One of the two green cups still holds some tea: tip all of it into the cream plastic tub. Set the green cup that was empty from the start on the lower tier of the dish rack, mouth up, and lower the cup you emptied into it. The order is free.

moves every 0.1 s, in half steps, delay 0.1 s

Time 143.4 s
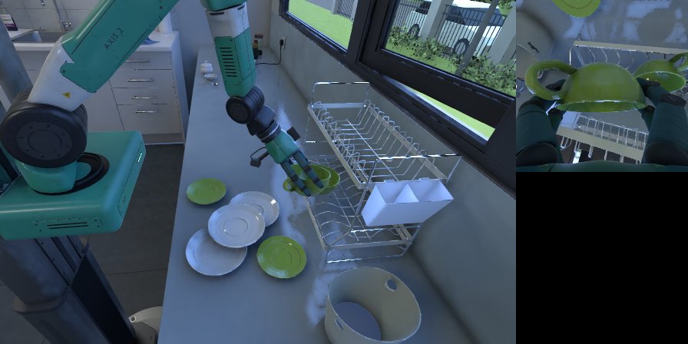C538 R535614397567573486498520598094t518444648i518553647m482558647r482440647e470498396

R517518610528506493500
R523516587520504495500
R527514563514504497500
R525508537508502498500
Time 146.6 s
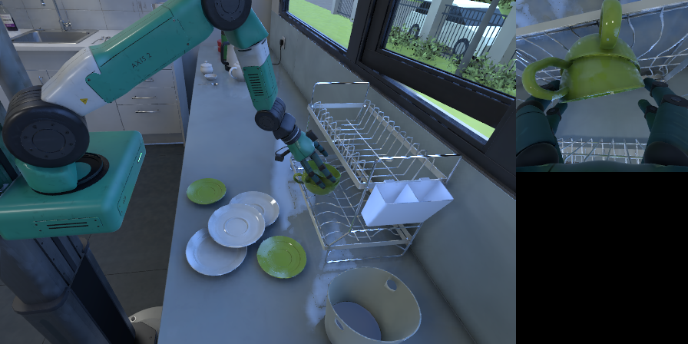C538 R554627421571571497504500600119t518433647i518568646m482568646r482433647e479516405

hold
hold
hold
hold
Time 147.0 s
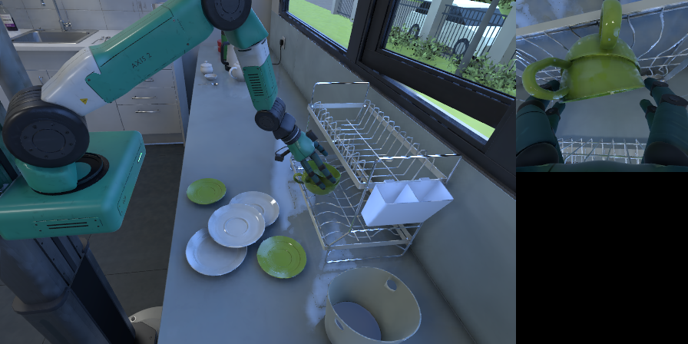C538 R554627421571571497504500600122t518431647i518569647m482569646r482431647e479516405

R496498500t500495500i500505500m500505500r500495500
R489492501
R479484502r500496500
R467478501
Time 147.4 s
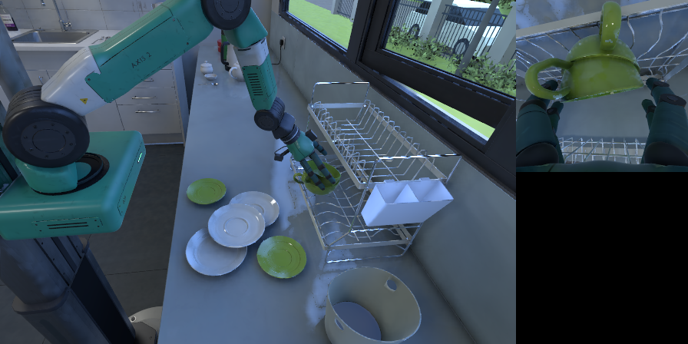C538 R552626421571570497504500600126t518426647i518574647m482574646r482427647e478514405

R451472500
R436468503
R421466504
R414466503
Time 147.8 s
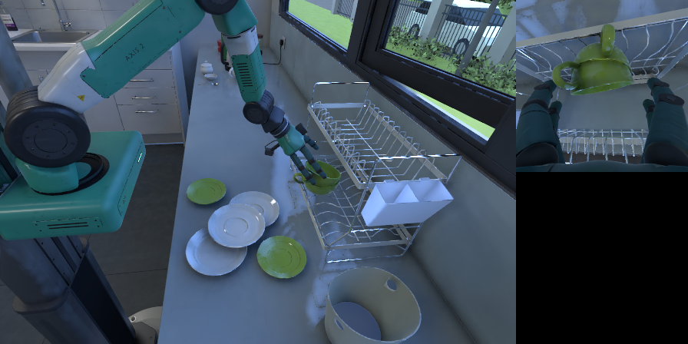C538 R542621422571570498504500600126t518426647i518574647m482574646r482426647e471506406

R416470502
R425474502
R445480503
R465488502
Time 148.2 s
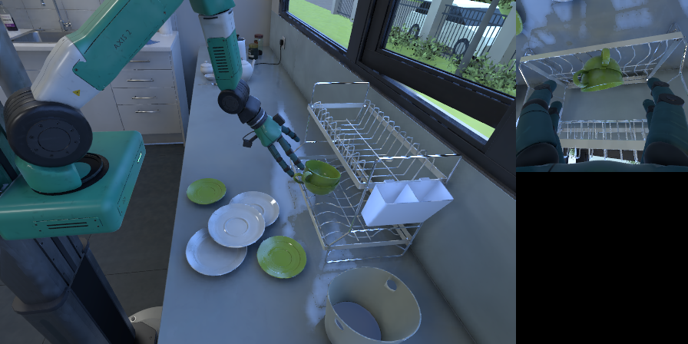C538 R525614422571570498504500600126t518426647i518574647m482574646r482426647e462498408

R482494500
hold
R500500500
hold
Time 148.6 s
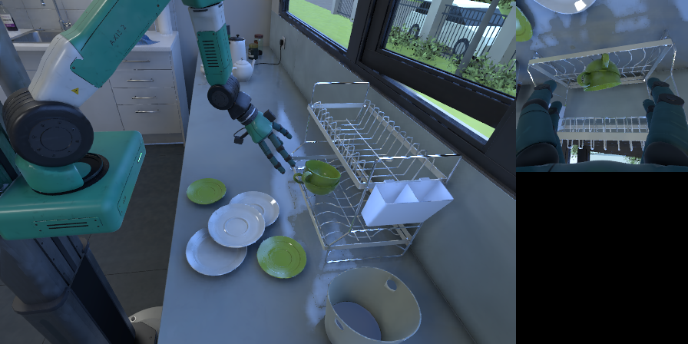C538 R522613422571570497504500600126t518426647i518574647m482574646r482426647e460497408

hold
hold
hold
hold
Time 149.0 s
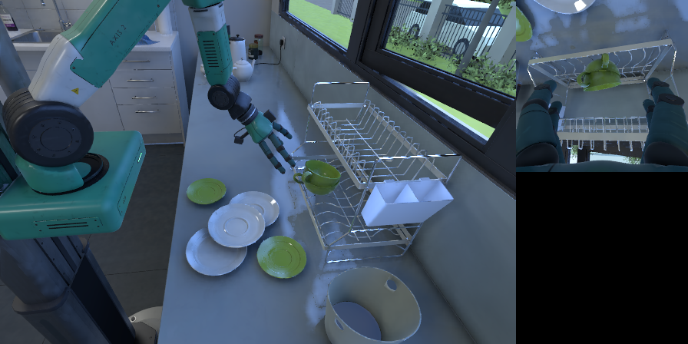C538 R522613422571571497504500600126t518426647i518574647m482574646r482426647e460497408

hold
hold
hold
hold
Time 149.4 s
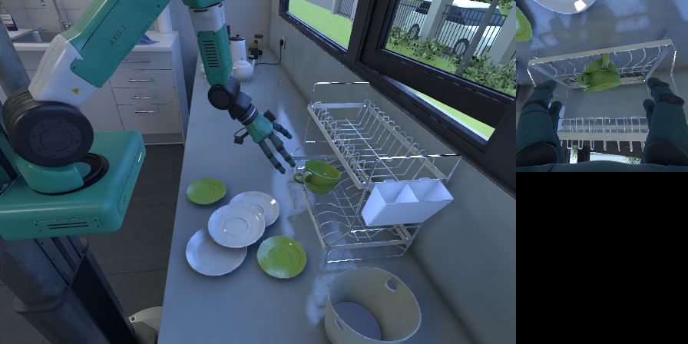C538 R522613422571571497504500600126t518426647i518574647m482574646r482426647e460497408

hold
hold
hold
hold
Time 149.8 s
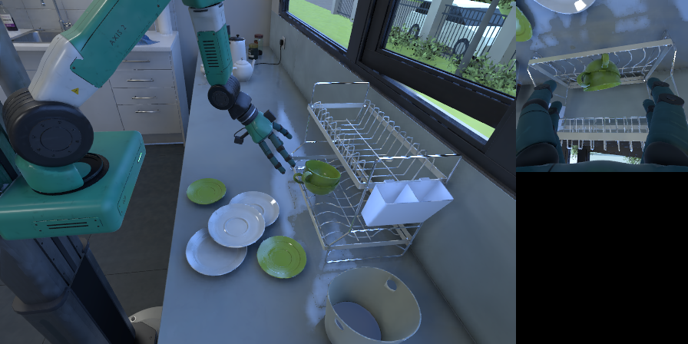C538 R522613422571571497504500600126t518426647i518574647m482574646r482426647e460497408

hold
hold
hold
hold
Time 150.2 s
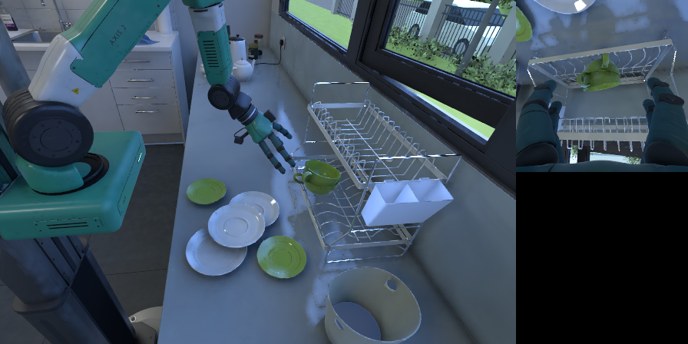C538 R522613422571571497504500600126t518426647i518574647m482574646r482426647e460497408

done
